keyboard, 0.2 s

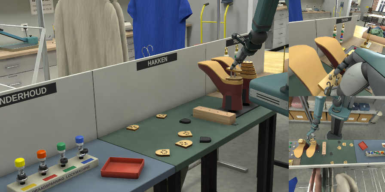R 411 399 1847, -50 83 25, 45 0 90, 21, tips 15 21 125, 16 70 125, 6 43 75. Base. Camera 1440, -1 28 96, 100 4 0

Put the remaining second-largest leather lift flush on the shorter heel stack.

> f17
